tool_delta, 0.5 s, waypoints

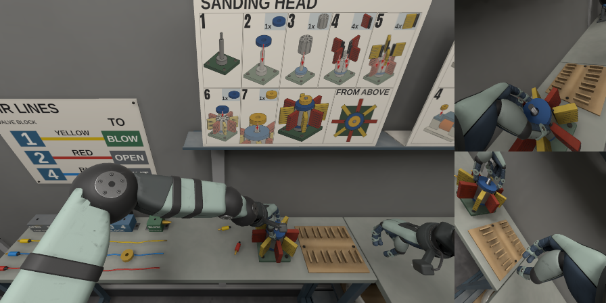R 398 493 274, -1 100 0, -17 0 98, 15, tips 13 25 105, 19 53 105, 6 53 105, -8 34 56. L 150 544 364, 37 92 -15, -39 0 -92, 34, tips 13 -7 105, 12 -70 105, 5 -37 53, -8 -36 46. Base. Head 0 35. Camera 653, 0 57 82, 100 0 0

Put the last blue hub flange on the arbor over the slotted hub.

R500500500500500500501t500500500i500499500m500500500r500500500 L500500483501501499504t500503500i500497500m500500501r500500500 B500500500
